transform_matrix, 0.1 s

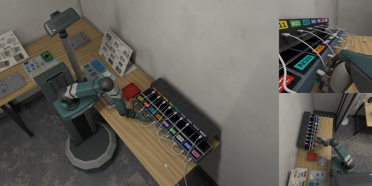R 427 446 27, -6 69 -72, 100 8 -1, 1, tips 15 35 106, 18 57 108, 7 45 64. Base. Camera 1127 -161 1703, -45 35 -82, 64 77 -3
matrix: -0.052 0.997 -0.058 0.427 0.723 0.077 0.687 0.446 0.689 -0.006 -0.724 0.027; gripper: 0.001; thumb: 0.015 0.035 0.106; index: 0.018 0.057 0.108; middle: 0.007 0.045 0.064
base: 0.000 0.000 0.000

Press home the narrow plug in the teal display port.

matrix: -0.058 0.997 -0.058 0.428 0.725 0.082 0.684 0.447 0.687 -0.002 -0.727 0.026; gripper: 0.000; thumb: 0.019 0.043 0.101; index: 0.020 0.049 0.102; middle: 0.007 0.044 0.068
base: 0.000 0.000 0.001
